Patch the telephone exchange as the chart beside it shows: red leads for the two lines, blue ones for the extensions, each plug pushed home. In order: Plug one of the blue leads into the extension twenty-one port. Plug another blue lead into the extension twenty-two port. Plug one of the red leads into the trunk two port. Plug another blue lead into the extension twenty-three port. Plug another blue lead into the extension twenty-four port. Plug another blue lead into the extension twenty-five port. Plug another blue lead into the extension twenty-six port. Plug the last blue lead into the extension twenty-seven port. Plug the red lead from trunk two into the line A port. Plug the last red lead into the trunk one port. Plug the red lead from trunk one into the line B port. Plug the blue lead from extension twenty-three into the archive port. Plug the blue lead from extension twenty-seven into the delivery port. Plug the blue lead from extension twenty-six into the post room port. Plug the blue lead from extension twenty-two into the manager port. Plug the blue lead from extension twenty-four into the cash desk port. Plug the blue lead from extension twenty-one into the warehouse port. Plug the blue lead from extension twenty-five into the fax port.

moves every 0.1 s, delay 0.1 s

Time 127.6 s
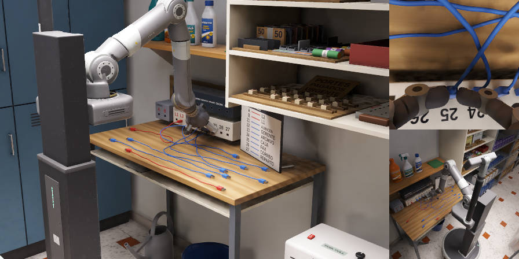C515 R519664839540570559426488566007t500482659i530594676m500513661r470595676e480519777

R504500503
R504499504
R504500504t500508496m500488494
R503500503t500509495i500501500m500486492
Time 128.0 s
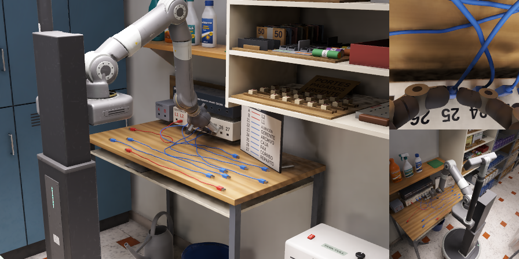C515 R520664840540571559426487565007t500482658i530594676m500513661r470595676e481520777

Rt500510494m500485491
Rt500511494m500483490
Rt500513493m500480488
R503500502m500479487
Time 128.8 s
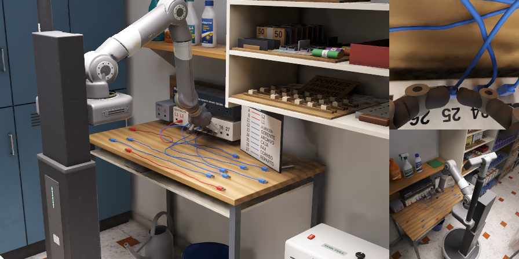C515 R521664841539571559426487565007t500483658i530596676m500513661r470595676e481520777

R510500509
R510499509
hold
hold
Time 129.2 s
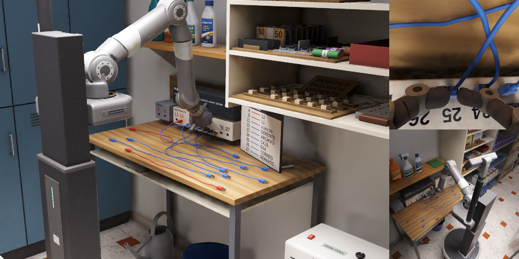C515 R522664842539571559426487566008t500483658i530596676m500514660r470595676e481521777

R505500504506500504500
R502500500511500508500i500499500m500479488
R501500499511500508500t500508495i500507496m500486491r500508496e527512465
R501500500508499506500t500500498i500517491m500498496r500519490
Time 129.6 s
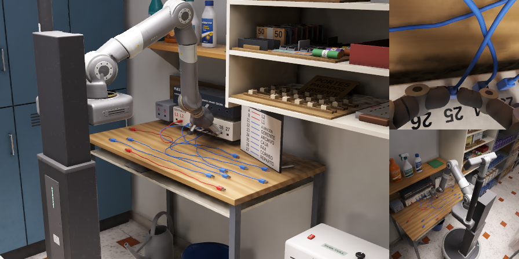C515 R522664841534568565427475564008t500483658i530595676m500514661r470595676e486522771

Rt500494500i500522487m500507499r500523486
Rt500493501i500518488m500508500r500520486
R499500500t500493501i500511492m500508501r500512490
R497499497t500497500i500509492r500509492
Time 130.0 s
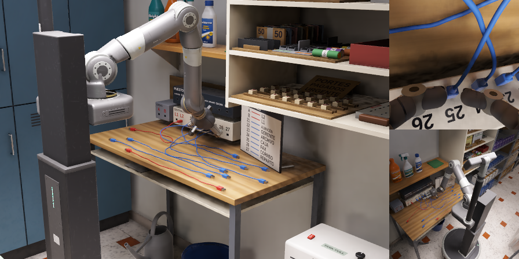C515 R522664842531566569428470562018t500478658i530618663m500519660r470617664e492525764

R492493492t500499500m500501500r500508493
R485486488r500505496
R475480485500498500500i500505496r500505496
R467479484500494499500r500501499
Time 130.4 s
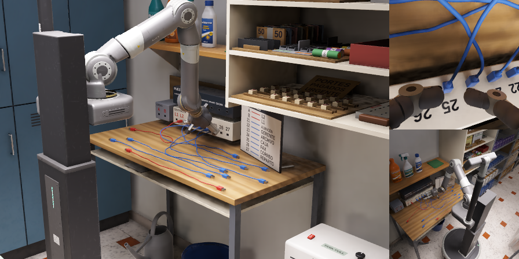C515 R517660838531566569427469562022t500476658i530621660m500522660r470624658e490521762

R462484490500488498500
R460491499499484497500i500501499r500500499
R461496504499482497500
R463498507500482497500r500503497
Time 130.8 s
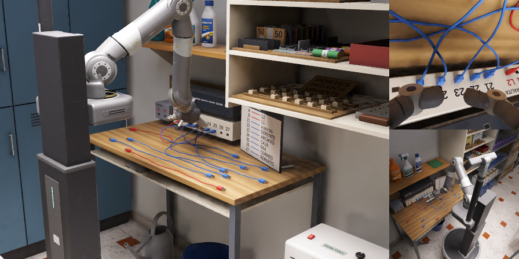C515 R500654835520565573416473547022t500476658i530625656m500522660r470622659e485513759

R464499506500482497500e501501499
R464499506500481498500e501501500
R465499507500481498500e499501503
R465500508501482497500r500504496
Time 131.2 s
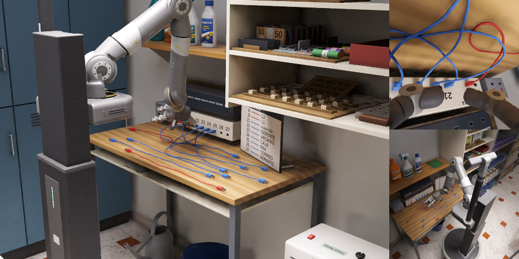C515 R484653837502565576405477522022t500476658i530625657m500522660r470622659e485512760

R466500510501482497500
R468500511500481498500
R470501513499482498500
R471502515499482498500
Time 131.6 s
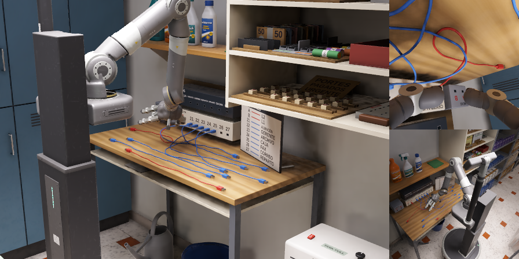C515 R469653842484565575402482495022t500476658i530625657m500522660r470622659e483513764

R471502519499482498500
R473503521498482498500
R475504523498482497500
R476505524498482497500
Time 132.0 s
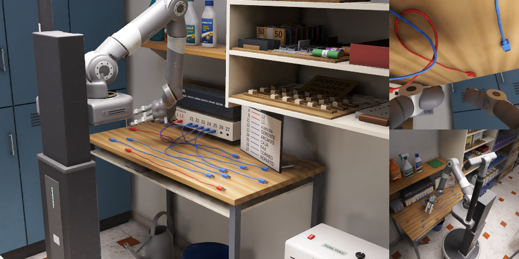C515 R454655851465567565407486465022t500476658i530625657m500522660r470622659e480515773

R478506526497482497500
R479506529497482497500
R479507530497483497500
R478507530497483496500
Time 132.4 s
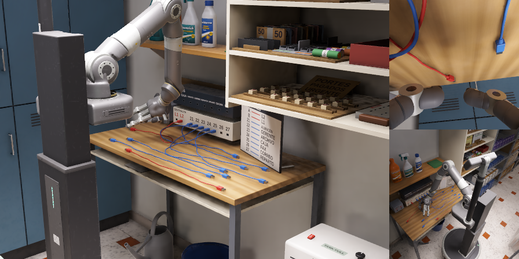C515 R446657862453571553418488444022t500476658i530625657m500522660r470622659e475518782

R479506530497483496500
R479506530498482496500
R479507531498482495500
R479507531498483495500
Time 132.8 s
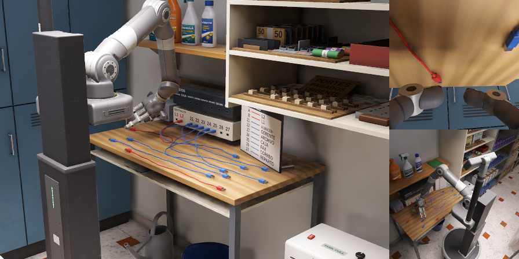C515 R436660874445576536435490424022t500476658i530625657m500522660r470622659e463523797

R480508532499483496500
R483510533499483496500
R488512532499484496500
R491512530500486497500
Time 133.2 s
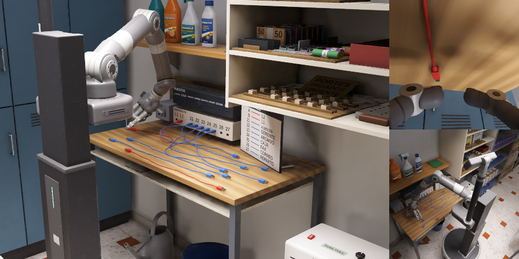C515 R428665888443580519457491410022t500476658i530625657m500522660r470622659e451534810

R495511523500490498500
R498508516500494498500
R499503509501497499500
R500500503
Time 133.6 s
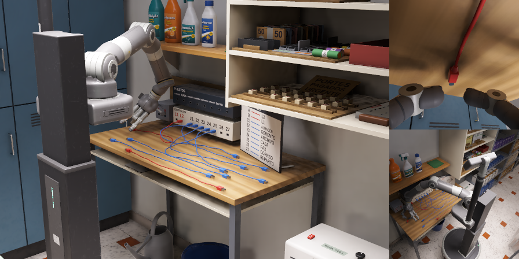C515 R426669897443582510470491405022t500476658i530625657m500522660r470622659e446548817

hold
hold
R501488500500502500500
R503478501500504500500
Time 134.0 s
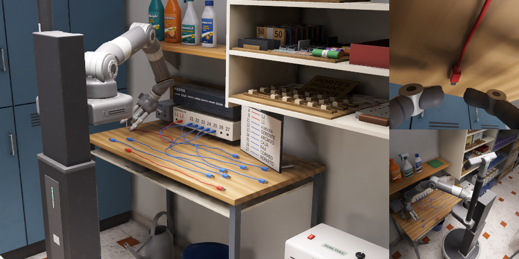C515 R426669897443582511470492405022t500476658i530625657m500522660r470622659e446548817

R508479503502509501500
R511488503503514502500
R514494503504517503500
R514497504506517504500
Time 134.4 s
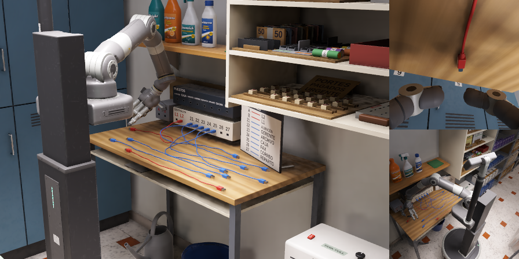C515 R429661899444580523455494411022t500476658i530625657m500522660r470622659e447540814

R514499503507516504500e523492486
R513499503507516505500e526494484
R512498504508517505500e528497483
R512498504508517504500
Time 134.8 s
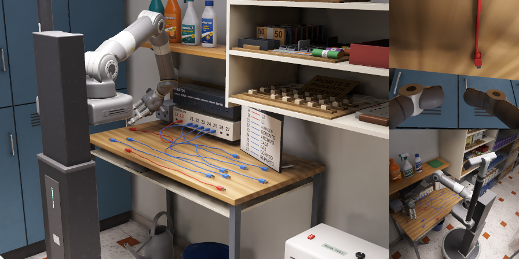C515 R435660901448573544434498425022t500476658i530625657m500522660r470622659e456535808

R513498504507517503500
R513498504507517502500
R511499503505514500500
R509499503503512499500
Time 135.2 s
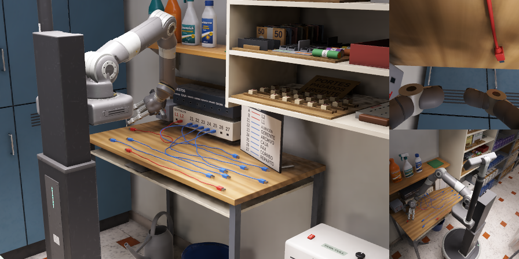C515 R441659904459566564417502444022t500476658i530625657m500522660r470622659e469535800

R508498504502511499500
R508499503501511499500
R508499502500511498500
R506499503499511498500e470482516
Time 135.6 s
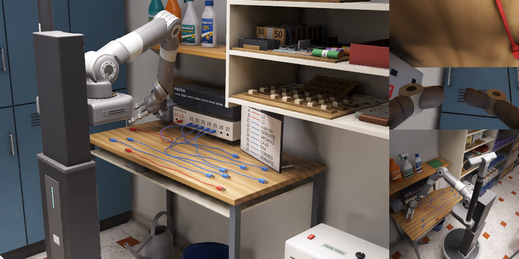C515 R445659905472565571409505459022t500476658i530625657m500522660r470622659e474536796

R508498505499512497500e460480520
R510497506498515496500
R512500506497516496500
R509508505498513497500
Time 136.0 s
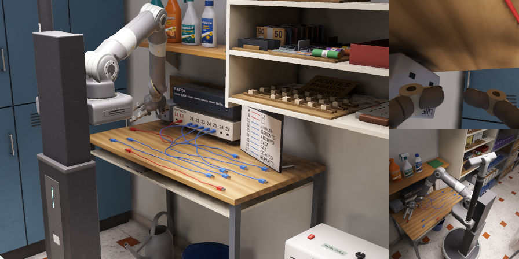C515 R450659907491568573402508480022t500476658i530625657m500522660r470622659e455528805

R506514504498510498500
R504515502
R501512501
R501508500499500499500
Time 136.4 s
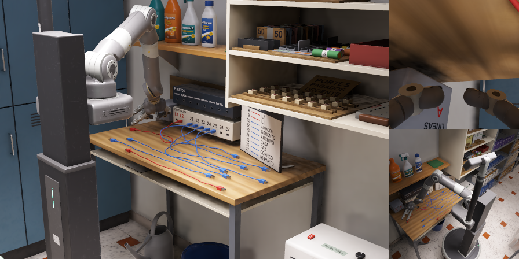C515 R452665908498569572401509488022t500476658i530625657m500522660r470622659e448531810

R500506500
R499504500
R500504499
R500503498
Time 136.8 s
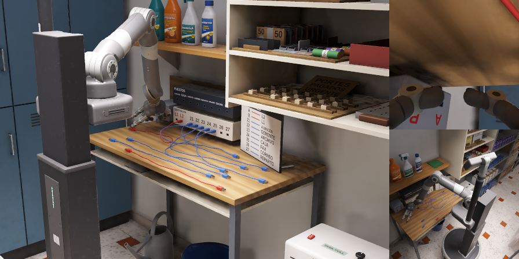C515 R452667908498570571401510488022t500476658i530625656m500522660r470622659e447532811

R499502497
R498502496
R498502496500500499500i500499501
R498502495
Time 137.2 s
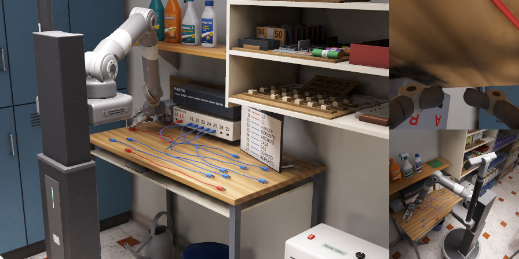C515 R451667907498570571401509489022t500476658i530625656m500522660r470622659e448532811

R498502495
R498502496i500499501
R498502496i500499501
R498502496i500497502
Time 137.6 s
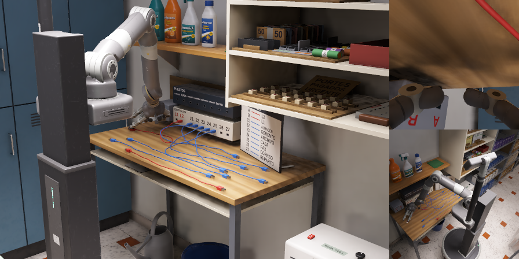C515 R451668905498570571401509489022t500476658i530627655m500522660r470622659e447531811

R498502496
R498501496
R499501496i500497502
R499500496i500499501
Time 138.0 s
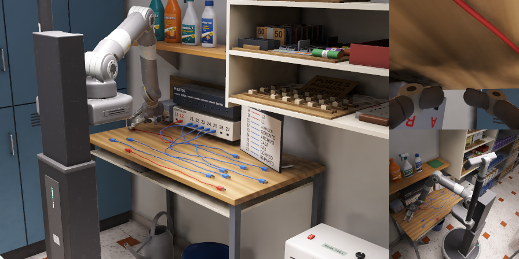C515 R450668903498570571401509489022t500476658i530624657m500522660r470622659e446531811

R499500496
R499499498
R499498499i500501500
R499497499
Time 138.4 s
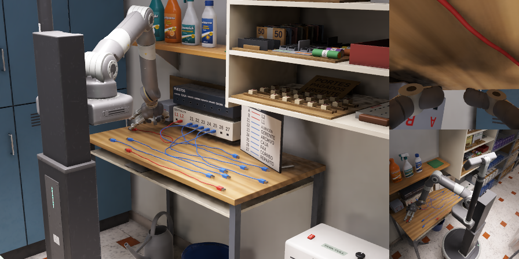C515 R449668902499570571401510489022t500476658i530624657m500522660r470622659e445530811

R500497500
R500497500
R500498500
R500498500
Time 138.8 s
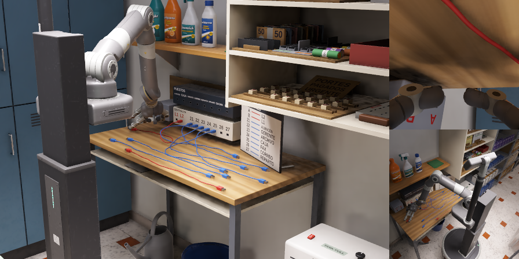C515 R449667902499570571401510489022t500476658i530625657m500522660r470622659e445529811

R500496500
R500493500
R500489500
R500486500
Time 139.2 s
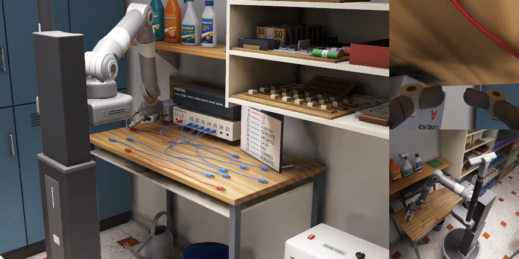C515 R449664902499570571401510489022t500476658i530625657m500522660r470622659e445527809

R500486500
R500492499
hold
hold
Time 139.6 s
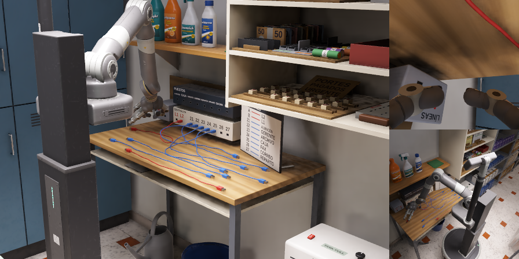C515 R449660902499570571401510489022t500476658i530625657m500522660r470622659e444524808

R503503501500504500500
R507505501500508500500
R508507502500510500500
R509508502500511499500
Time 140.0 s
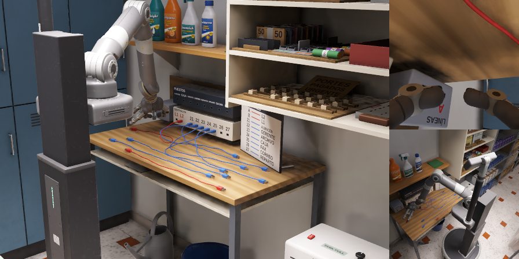C515 R452662903505570571400509498022t500476658i530625657m500522660r470622659e440525810

R507508501500509499500
R504507500500507500500
R503506499
R501505500
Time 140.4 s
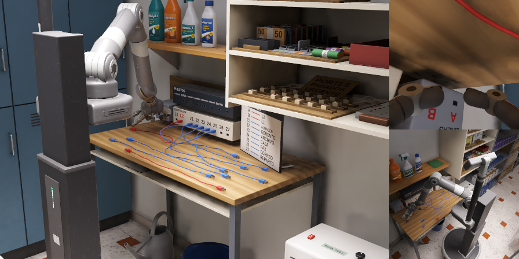C515 R454665903513570570401509508022t500476658i530625657m500522660r470622659e435527813

R501504500
R500504500
R500504500
R501503500i500499501
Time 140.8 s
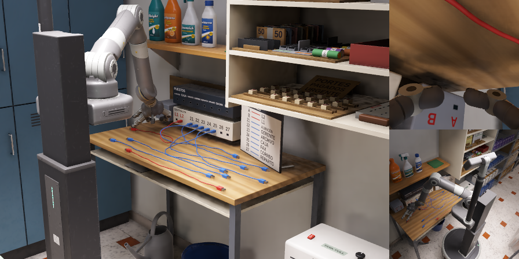C515 R454667903513570570401510509022t500476658i530625657m500522660r470622659e434529814

R501503501
R502502503i500499501
R502502504
R502502504i500499501
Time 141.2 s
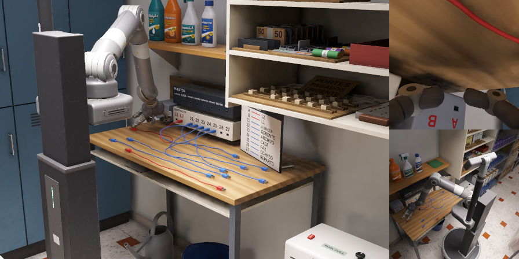C515 R455667904512571570401509508022t500476658i530626656m500522660r470622659e436530814

R502501504
R502501505i500498501
R501502504
R501502503i500498501
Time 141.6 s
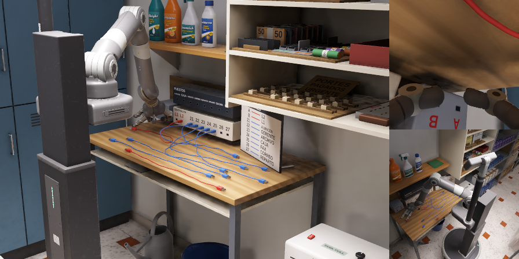C515 R456667906512571570401509508022t500476658i530625657m500522660r470622659e436530814

R502502503i500496503
R502503504i500496502
R501502504i500503497
R501500503i500505496
